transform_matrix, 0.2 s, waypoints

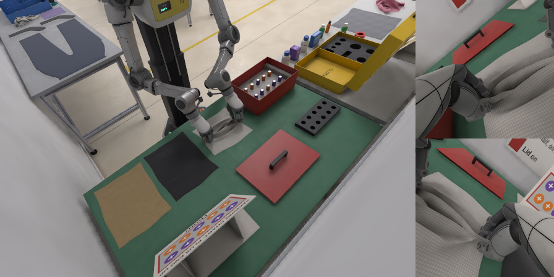R 592 -235 838, 0 0 -100, 100 0 0, 3, tips 17 41 133, 25 59 135, 7 62 134, -11 47 60. L 597 -41 836, 0 0 -100, -100 0 0, 5, tips 18 -44 132, 26 -59 135, 7 -72 134, -12 -47 60. Base. Camera 1175 -606 1727, -52 33 -79, 65 75 -11
right matrix: 0.000 1.000 0.001 0.592 1.000 0.000 0.005 -0.235 0.005 0.001 -1.000 0.838; gripper: 0.003; thumb: 0.017 0.041 0.133; index: 0.025 0.059 0.135; middle: 0.007 0.062 0.134; ring: -0.011 0.047 0.060
left matrix: 0.001 -1.000 0.001 0.597 -1.000 -0.001 -0.004 -0.041 0.004 -0.001 -1.000 0.836; gripper: 0.005; thumb: 0.018 -0.044 0.132; index: 0.026 -0.059 0.135; middle: 0.007 -0.072 0.134; ring: -0.012 -0.047 0.060
base: 0.000 0.000 0.000

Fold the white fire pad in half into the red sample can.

right matrix: 0.000 1.000 0.001 0.592 1.000 0.000 0.005 -0.235 0.005 0.001 -1.000 0.843; gripper: 0.000; thumb: 0.017 0.051 0.130; index: 0.024 0.054 0.133; middle: 0.007 0.057 0.132; ring: -0.011 0.046 0.061
left matrix: 0.000 -1.000 -0.002 0.596 -1.000 0.000 -0.003 -0.041 0.003 0.002 -1.000 0.840; gripper: 0.000; thumb: 0.018 -0.051 0.130; index: 0.024 -0.051 0.133; middle: 0.007 -0.071 0.134
